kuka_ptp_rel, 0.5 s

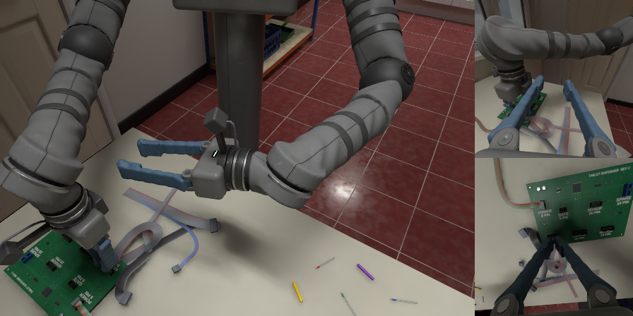R joints 58 4 -37 45 75 -118 -94, 675 -136 40, -3 2 -100, -41 -91 -1, 4. L joints 48 21 -50 73 145 -73 113, 575 -70 216, -10 -99 -13, -98 12 -14, 44. Camera 913 159 593, -69 -13 -71, -17 98 -1

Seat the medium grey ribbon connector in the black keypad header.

R: PTP_REL {A1 -0.43, A2 -0.08, A3 -0.28, A4 -0.70, A5 -0.82, A6 1.55, A7 -1.04}
R: GRIP(4.8)
L: PTP_REL {A1 0.05, A2 -0.09, A3 -0.01, A4 -0.22, A5 0.06, A6 -0.10, A7 -0.04}
